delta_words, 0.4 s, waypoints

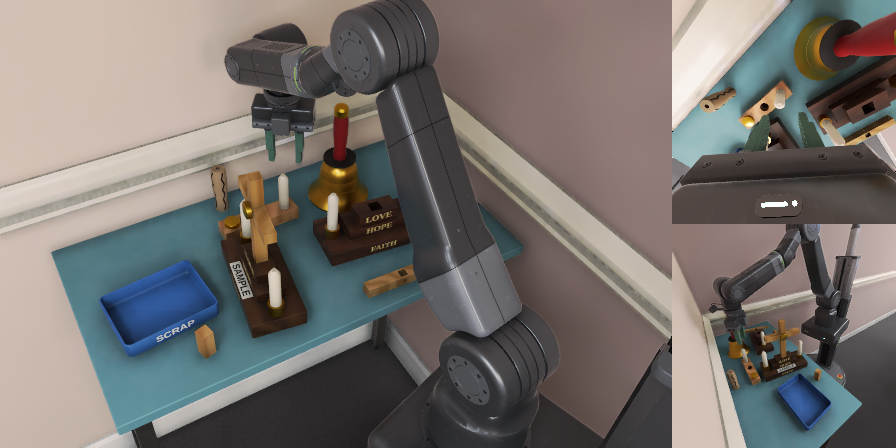R -75 804 1019, 1 100 0, 100 -1 -9, 41. Camera 971, 2 70 72, 100 -3 0

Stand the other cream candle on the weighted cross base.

R left 7 down 58 away 7 ccw 4
